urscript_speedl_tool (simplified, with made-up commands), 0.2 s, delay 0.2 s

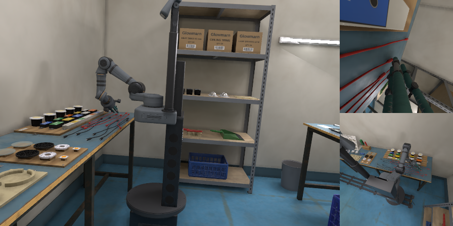R -440 324 1988, 19 50 85, -79 -44 43, 24. Base. Camera 1124, 1 16 99, 100 -6 0

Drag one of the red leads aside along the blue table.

speedl(in_tool([0.020, -0.011, 0.012, 0.00, 0.00, 0.00]), a=5)
rq_move(206)
set_base([0.000, 0.000, 0.00])
